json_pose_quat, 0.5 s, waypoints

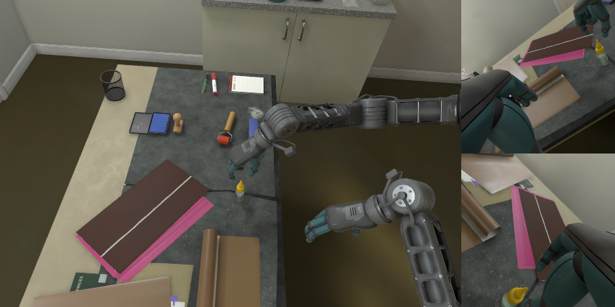R 728 -128 136, 0 1 -100, 94 33 0, 27, tips 15 17 125, 16 76 126, 6 44 75, -10 41 66. L 503 91 229, 0 0 -100, -100 0 0, 96, tips 15 12 123, 21 -106 124, 4 -106 125, -13 -107 122. Base. Camera 774 510 1021, 0 -63 -78, -100 -5 5
{"right": {"position": [0.728, -0.128, 0.136], "rotation": [0.003, -0.577, -0.817, -0.003], "gripper": 0.027, "thumb": [0.015, 0.017, 0.125], "index": [0.016, 0.076, 0.126], "middle": [0.006, 0.044, 0.075], "ring": [-0.010, 0.041, 0.066]}, "left": {"position": [0.503, 0.091, 0.229], "rotation": [0.000, -0.707, 0.707, 0.000], "gripper": 0.096, "thumb": [0.015, 0.012, 0.123], "index": [0.021, -0.106, 0.124], "middle": [0.004, -0.106, 0.125], "ring": [-0.013, -0.107, 0.122]}, "base": [0.000, 0.000, 0.000]}

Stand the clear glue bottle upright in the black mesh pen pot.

{"right": {"position": [0.731, -0.127, 0.110], "rotation": [0.002, -0.578, -0.816, -0.004], "gripper": 0.017, "thumb": [0.015, 0.023, 0.125], "index": [0.016, 0.068, 0.126]}, "left": {"position": [0.503, 0.090, 0.229]}}
